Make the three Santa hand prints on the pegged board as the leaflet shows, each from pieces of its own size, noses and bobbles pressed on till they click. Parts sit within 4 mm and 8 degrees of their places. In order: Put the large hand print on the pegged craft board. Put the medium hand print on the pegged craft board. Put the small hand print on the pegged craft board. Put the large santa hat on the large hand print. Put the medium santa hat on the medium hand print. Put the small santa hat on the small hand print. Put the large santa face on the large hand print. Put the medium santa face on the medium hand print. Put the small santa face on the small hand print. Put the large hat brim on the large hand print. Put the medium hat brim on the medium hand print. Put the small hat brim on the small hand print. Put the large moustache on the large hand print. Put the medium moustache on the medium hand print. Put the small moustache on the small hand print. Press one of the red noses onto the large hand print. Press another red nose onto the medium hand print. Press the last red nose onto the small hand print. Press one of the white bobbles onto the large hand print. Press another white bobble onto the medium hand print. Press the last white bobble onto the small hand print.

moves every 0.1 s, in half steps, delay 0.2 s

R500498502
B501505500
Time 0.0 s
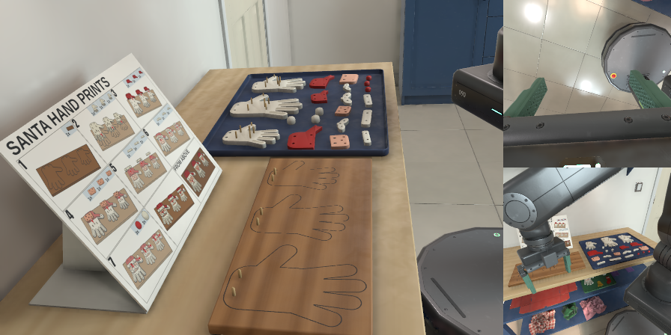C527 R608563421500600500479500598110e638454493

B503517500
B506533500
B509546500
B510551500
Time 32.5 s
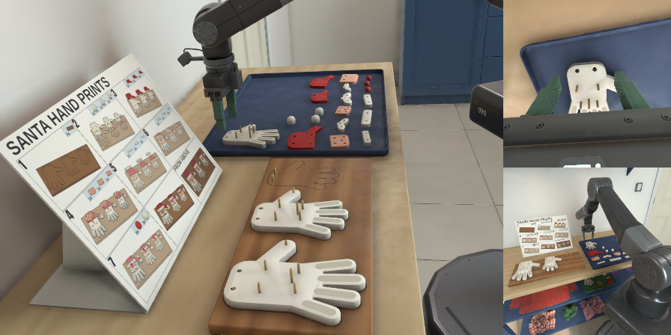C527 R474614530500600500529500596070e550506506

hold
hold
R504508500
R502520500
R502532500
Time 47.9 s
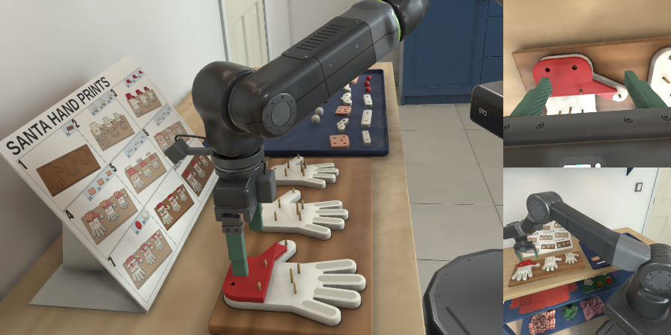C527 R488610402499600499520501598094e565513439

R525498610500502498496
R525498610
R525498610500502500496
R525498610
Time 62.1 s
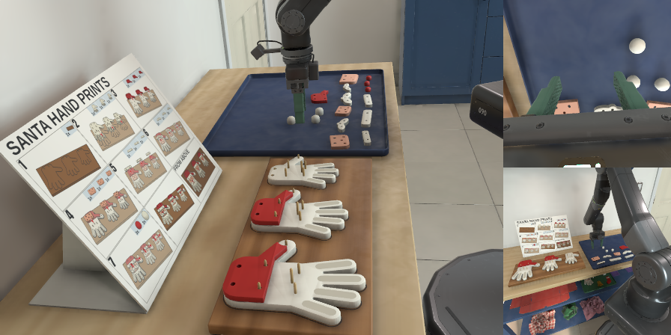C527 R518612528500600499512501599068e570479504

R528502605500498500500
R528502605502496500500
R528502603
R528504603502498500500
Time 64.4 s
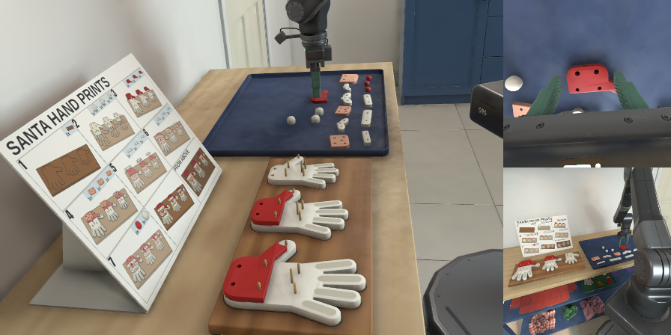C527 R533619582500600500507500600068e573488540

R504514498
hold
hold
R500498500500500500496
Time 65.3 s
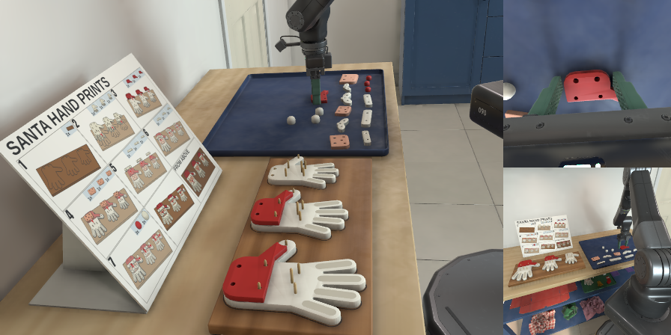C527 R532624582500600500507500600066e571491541

R502498500500500500496
hold
R502498500500500500496
hold
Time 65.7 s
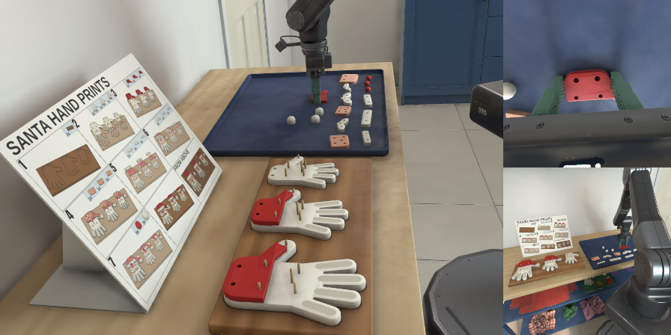C527 R532623582500600500507500600060e571491541

hold
R501486490
R497472478
R488468451
R481474426500502500500
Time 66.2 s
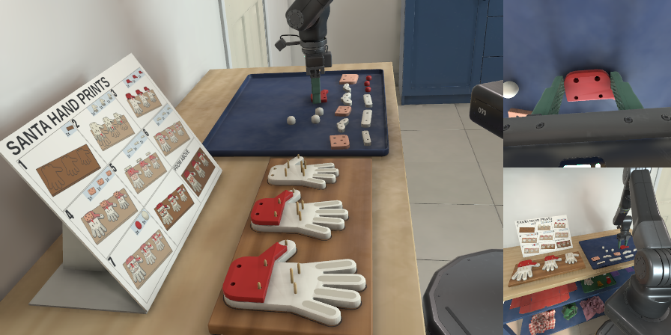C527 R532622581500600499507501600060e571490540

R475478408500504500500
R474482400500504500500
R474486396500504500500
R474488396
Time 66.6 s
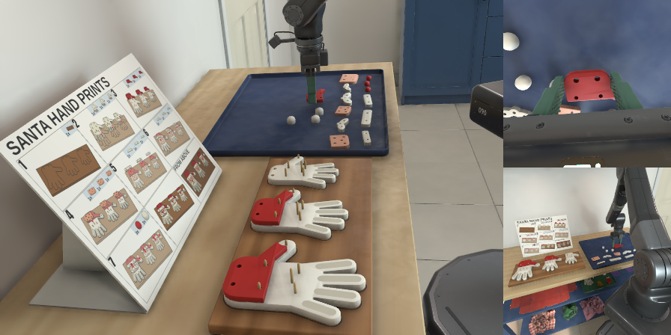C527 R528617567500600500508500600060e571485530

R472488397500504502500
R472488397
R474488396498504500500
R474488396498504500500
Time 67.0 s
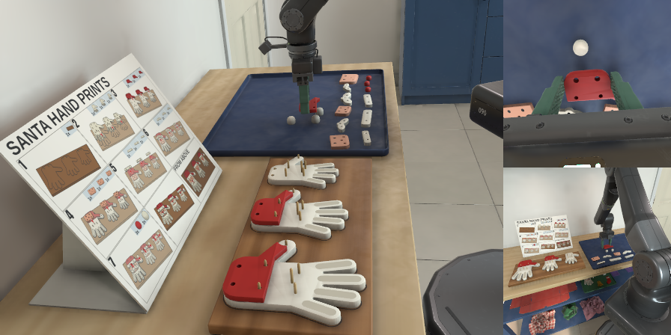C527 R521614542500600501512499599060e569482516

R472488397498504500500
R472488397500504500500
R474490396500504500500
R474490396
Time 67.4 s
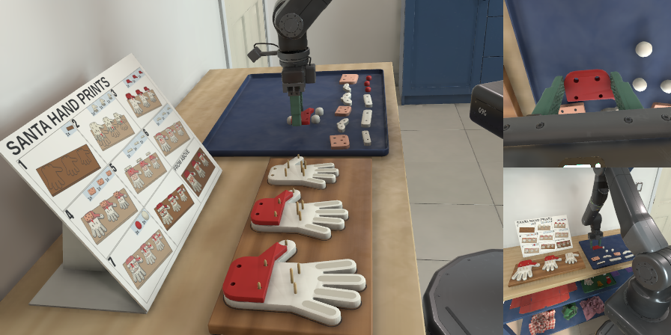C527 R515612520500600500515500599060e569480503

R472488397498504500500
R472488397498504500500
R474490396498504500500
R474492400500504500500
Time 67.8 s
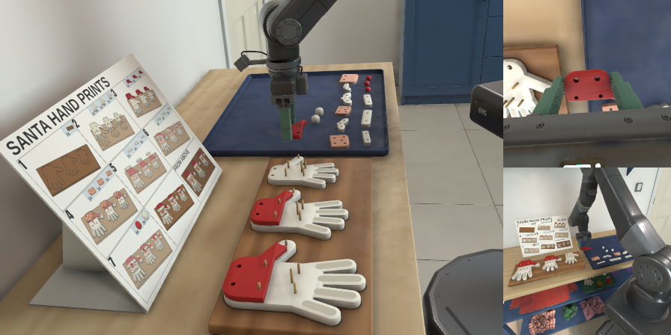C527 R508610497500600500518500598060e568481490

R475494406
R478498418498502500500
R485506441498502502500
R492510465
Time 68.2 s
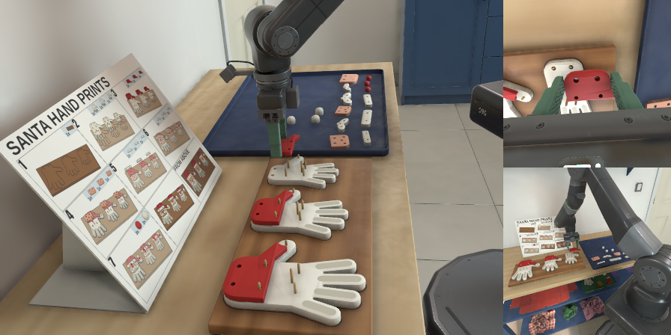C527 R502609476500600500520499598060e568484478

R498506484
hold
hold
hold
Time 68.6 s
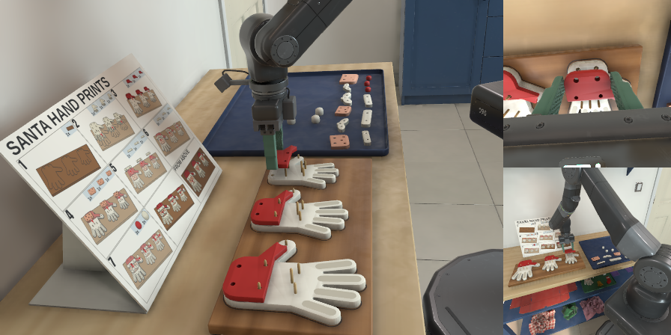C527 R501610469500600500521500598060e567486473

R500498500
hold
R502506500
R502518502
R502526502
R502526500
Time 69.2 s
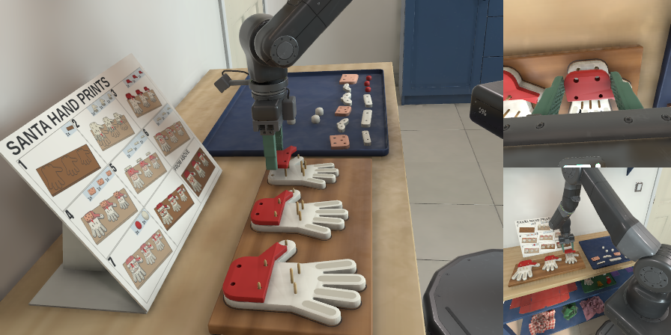C527 R500611469500600500521500598060e566487473

R502518500
hold
hold
hold
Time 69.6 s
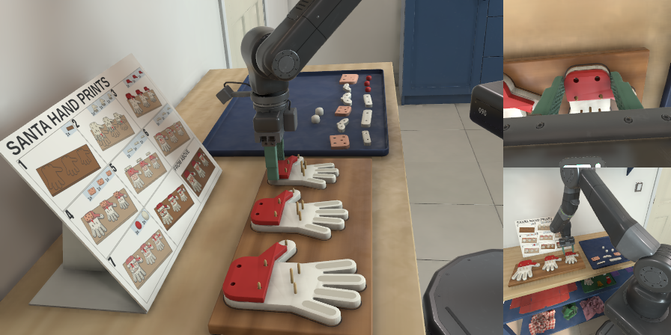C527 R501616469500600500521500598060e564490472

hold
R500500502
hold
hold
hold
R502500502500500500512
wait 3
R500500500
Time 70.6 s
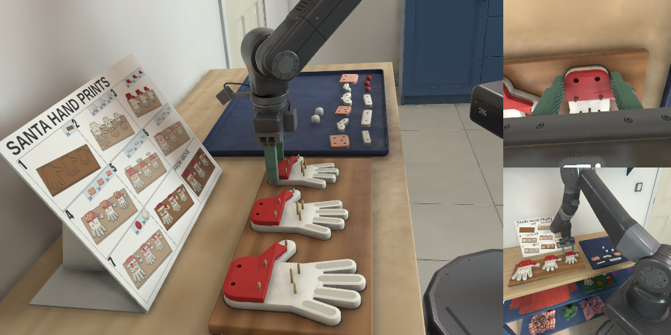C527 R500617470500600500521500598060e564490472

hold
R502490502
R504474504
R510466521500500500505
R522470550
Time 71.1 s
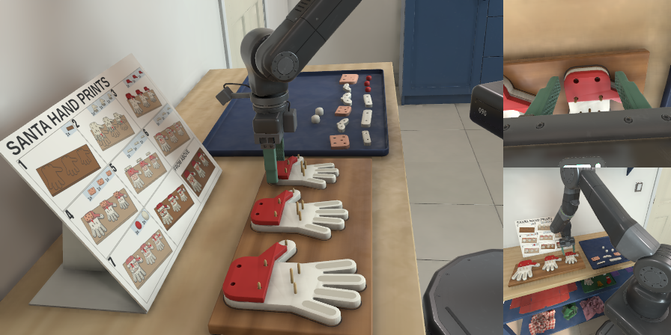C527 R500616470500600500521500598072e564490472

R531480577500502500500
R537492590
R539498596500502500500
R541500598
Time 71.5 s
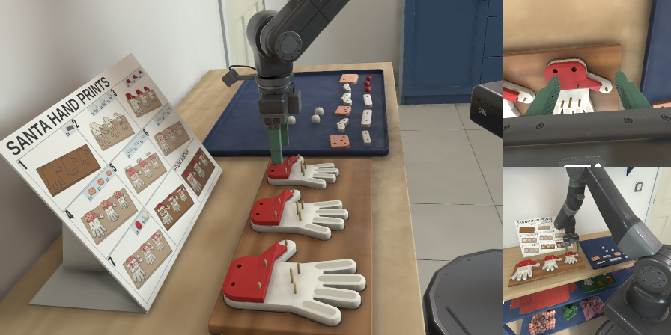C527 R504610479500600500521500598072e568484478

R541502598502502500500
R541502598
R541502598500502500500
R541502598500502500500
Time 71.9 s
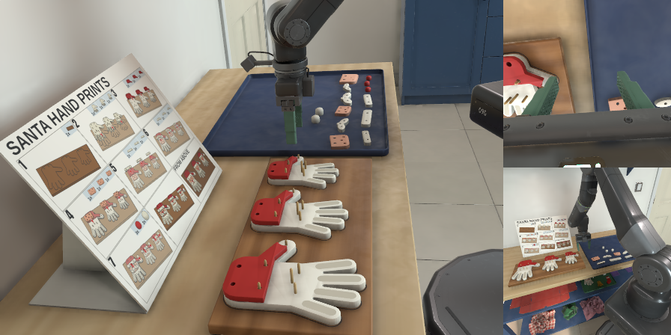C527 R512611498500600499522501598077e570479490

R541502598
R541502598502502500500
R541502598
R541502596
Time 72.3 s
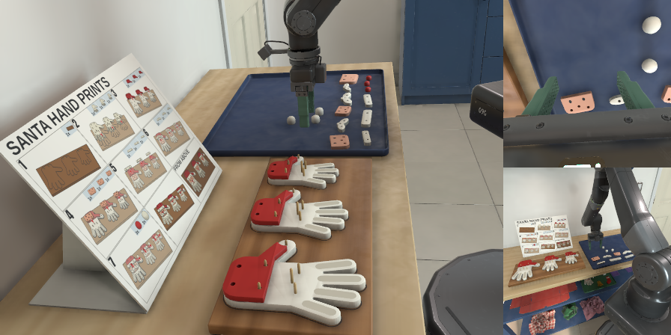C527 R521611519500600499523501597077e572477502

R541502596500502500500
R541502596
R541502596502502500500
R541500596502502500500
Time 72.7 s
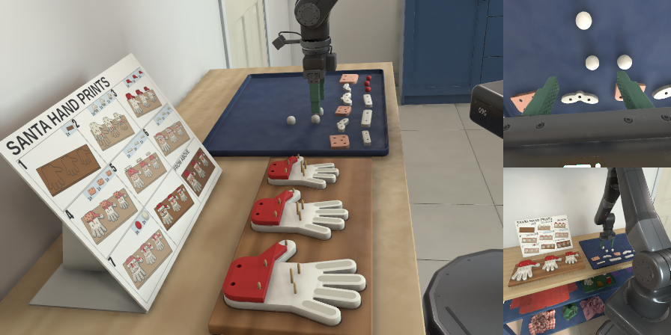C527 R530612543500600499525501597077e574477515

R541500596
R541502598502502500500
R541502596
R541500596500502500500
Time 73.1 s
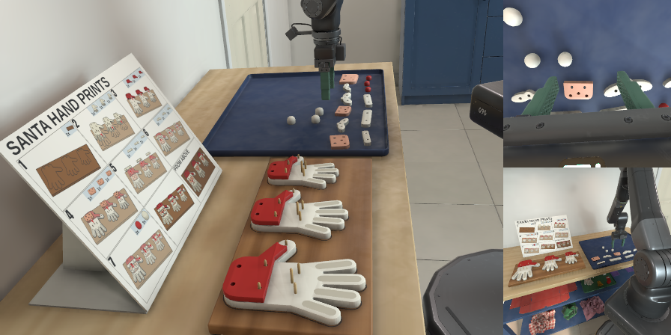C527 R538613561500600499526501597077e578478529

R541500596500502500500
R541502596
R541502596502502500500
R541502596
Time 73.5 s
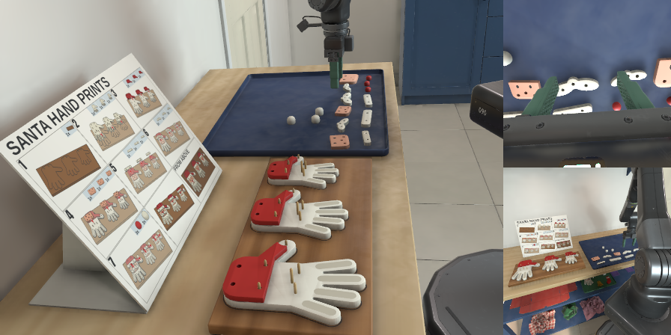C527 R548613585500600499527501596077e582480542

R539504590
R535508580502502500500
R527512563
R519514542
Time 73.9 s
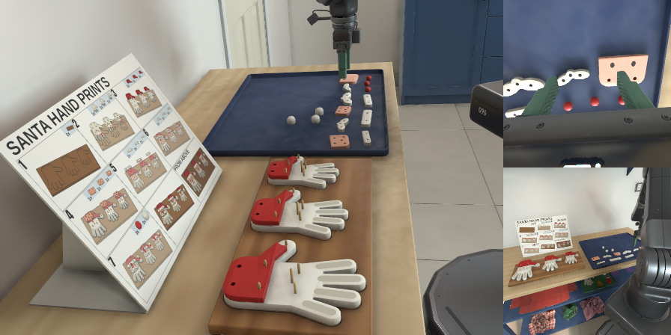C527 R556614606500600499528501596077e587485554

R510512521
R505504507
R502500500
hold
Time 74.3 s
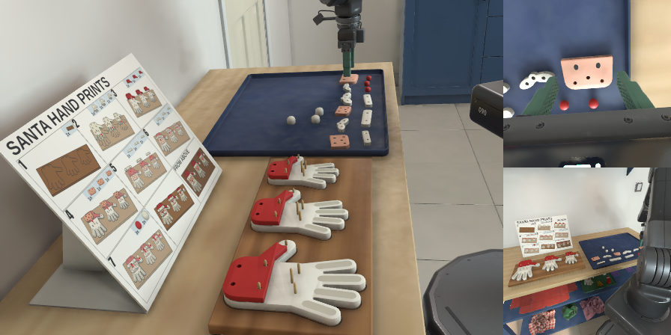C527 R561617616500600500529500596077e589489561

hold
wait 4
R502510496
R502522496
R500526498
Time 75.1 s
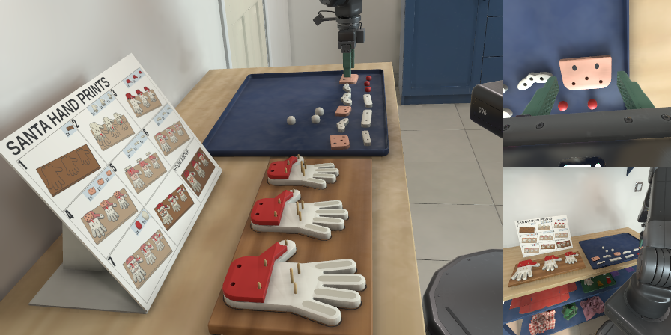C527 R561618617500600500529500596077e589490561

R500524500
R502514498
R502504498
hold
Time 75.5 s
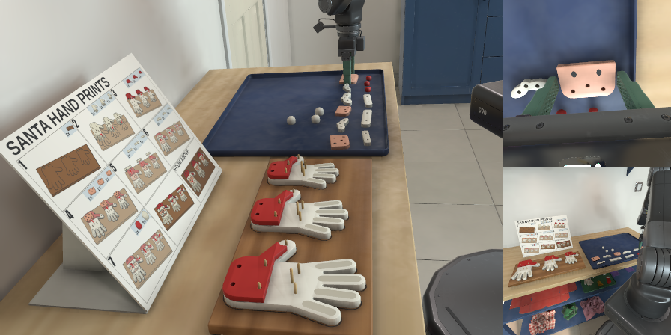C527 R561624616500600500529500596077e587493563

R500498498500500500496
hold
hold
R502498500
R502498500500500500496
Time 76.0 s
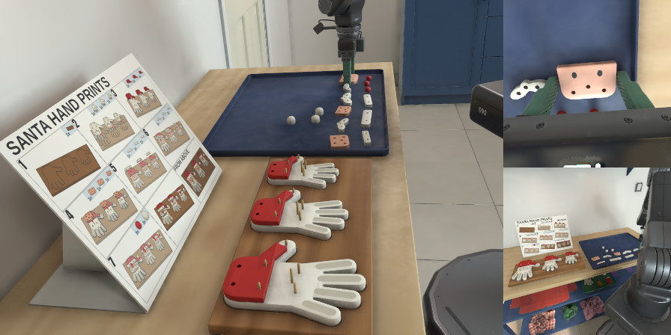C527 R561624616500600500529500596077e587493563

hold
R502498498500500500496
hold
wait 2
R500482498
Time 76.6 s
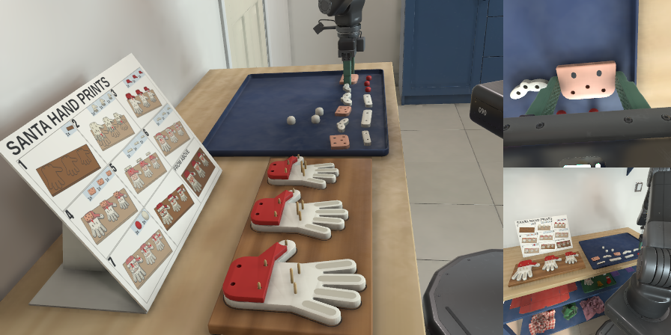C527 R561624616500600500529500596070e587493563

R499466492
R494460464
R484464435
R478476412
R476488398
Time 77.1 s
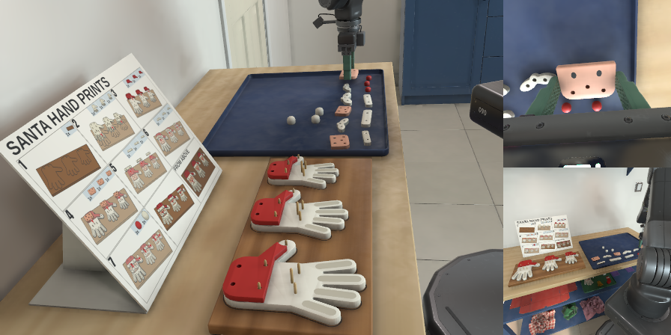C527 R560618613500600500529500596070e588489559

R474494394
R473494392498498500500
R475494392
R474492394
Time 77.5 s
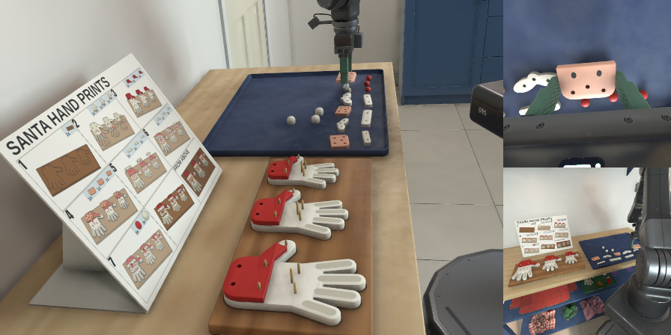C527 R555615593500600501529499596070e585481547

R474494394500498500500
R473494392
R475494392
R476494394
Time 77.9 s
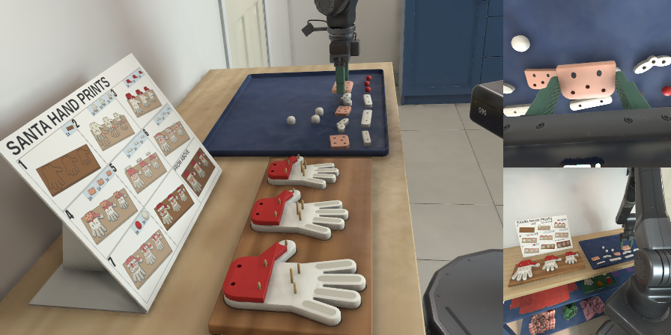C527 R548614570500600500527500596070e581477533

R474494394498498502500
R473494392
R475492392
R475494392500498500500
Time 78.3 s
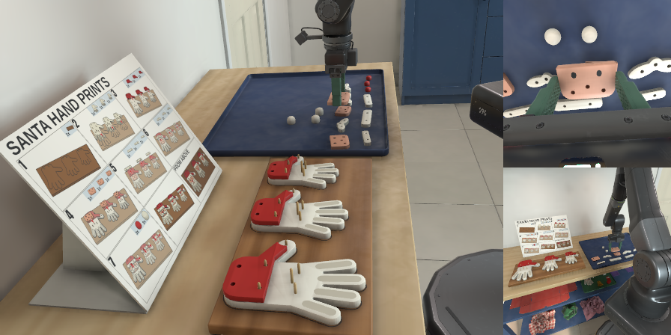C527 R542613547500600500527500596070e579474518

R474494394
R474494394
R474494394498498500500
R476494394
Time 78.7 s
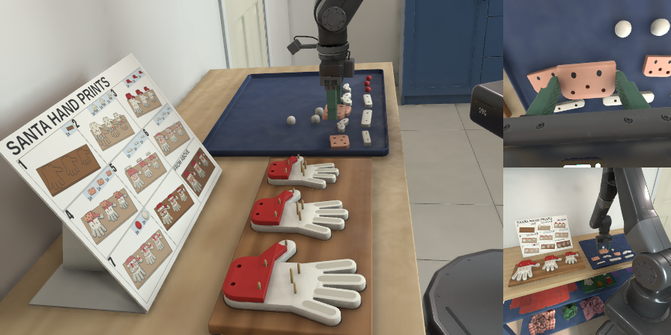C527 R536612523500600501526499597070e577472503

R476494394
R474494394
R474494394
R474494394498498500500
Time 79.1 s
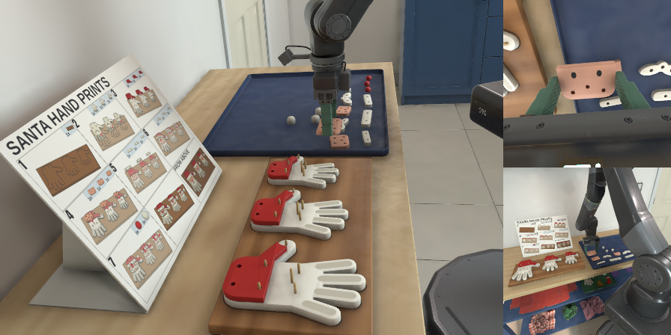C527 R530611500500600501525499597070e577473489

R474494394
R474494394
R476494394
R474494394500498500500
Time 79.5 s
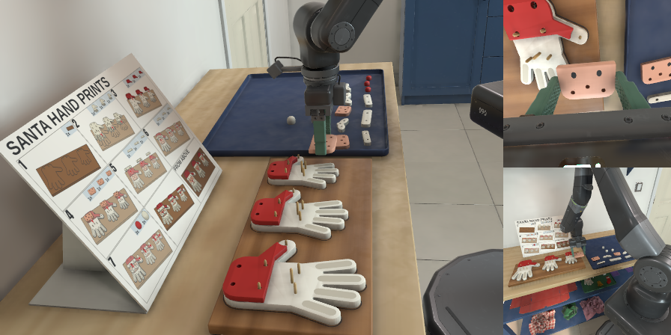C527 R525610480500600500524500597070e577475476

R474494394
R474494394498498500500
R476494396
R474494396
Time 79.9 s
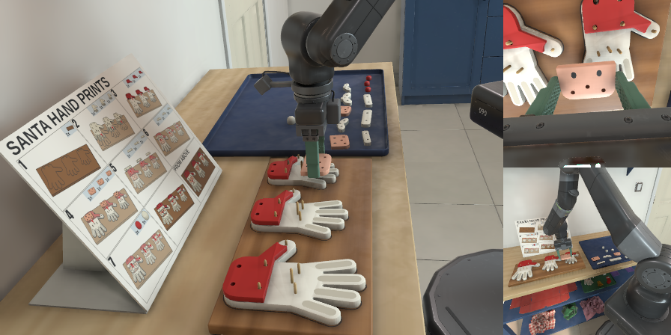C527 R518609454501600501523499597070e577479464

R474494396
R474494396500498502500
R474492394
R476494394498498500500
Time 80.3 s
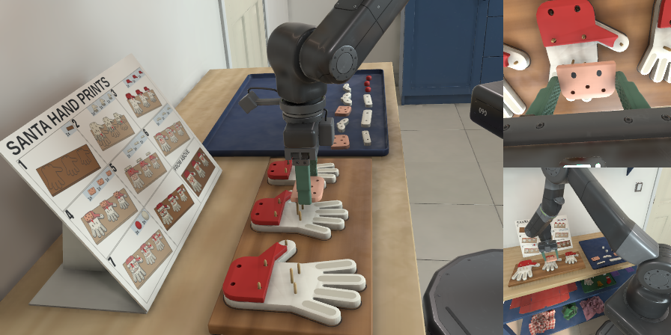C527 R512608431501600500523500597070e576486453

R474494396
R474496400498498500500
R477498406
R480502416
